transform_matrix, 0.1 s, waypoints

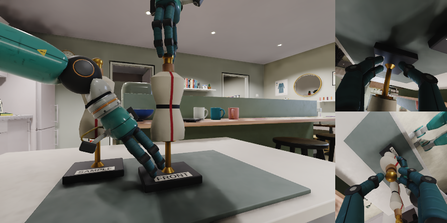R 507 -145 305, -1 1 -100, -82 57 1, 31, tips 0 -24 145, 12 24 147, -12 24 147. L 503 -100 47, 1 -58 -82, 97 20 -13, 32, tips 0 25 145, 12 -24 147, -12 -24 147. Base. Head -19 0. Camera 178 -29 168, 95 -33 0, -33 -95 0
right matrix: -0.570 -0.822 -0.006 0.507 -0.822 0.570 0.015 -0.145 -0.009 0.013 -1.000 0.305; gripper: 0.031; thumb: 0.000 -0.024 0.145; index: 0.012 0.024 0.147; middle: -0.012 0.024 0.147
left matrix: -0.236 0.972 0.008 0.503 0.791 0.197 -0.579 -0.100 -0.564 -0.130 -0.815 0.047; gripper: 0.032; thumb: 0.000 0.025 0.145; index: 0.012 -0.024 0.147; middle: -0.012 -0.024 0.147
base: 0.000 0.000 0.000
head: -0.332 0.003

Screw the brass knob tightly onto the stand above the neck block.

right matrix: -0.091 -0.996 -0.011 0.510 -0.996 0.091 0.019 -0.144 -0.017 0.013 -1.000 0.304; thumb: 0.000 -0.025 0.145; middle: -0.012 0.025 0.147
left matrix: -0.230 0.973 0.007 0.505 0.800 0.194 -0.568 -0.098 -0.554 -0.125 -0.823 0.043; gripper: 0.038; thumb: 0.000 0.031 0.147
head: -0.331 0.015
